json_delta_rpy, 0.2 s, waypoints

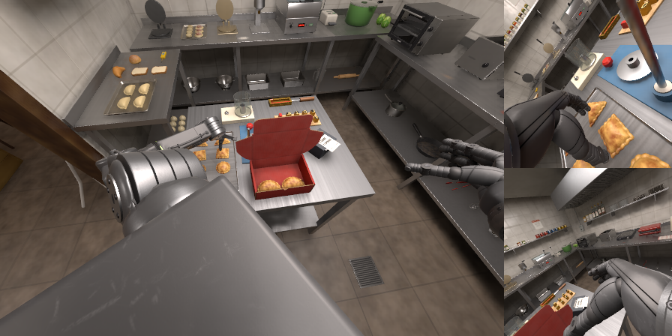R 447 -5 486, 19 87 -45, 98 -20 3, 81, tips 13 -10 103, 18 89 104, 3 90 105, -11 90 102, -24 88 86. L 340 575 109, -10 7 -99, -66 -75 1, 66, tips 13 0 104, 20 -78 106, 6 -79 106, -8 -34 55, -18 -33 50. Base. Head 50 56. Camera 98 56 713, 36 43 -83, 77 -64 0

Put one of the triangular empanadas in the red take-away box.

{"right": {"position": {"x": 0.1, "y": -0.3, "z": 0.0}, "rotation": {"roll": 0.1, "pitch": -0.1, "yaw": 0.0}}, "left": {"position": {"x": 32.9, "y": 57.8, "z": 8.0}, "rotation": {"roll": 3.8, "pitch": 2.6, "yaw": 8.1}, "thumb": {"thumb_x": 0.0, "thumb_y": 0.4, "thumb_z": 0.0}, "index": {"index_x": -0.1, "index_y": 0.5, "index_z": -0.1}, "middle": {"middle_x": 0.0, "middle_y": 0.7, "middle_z": 0.0}, "ring": {"ring_x": 0.0, "ring_y": 0.0, "ring_z": -0.4}, "little": {"little_x": 0.2, "little_y": -0.1, "little_z": 0.0}}, "base": {"forward": 0.0, "left": 0.2, "turn_left": 0.0}}
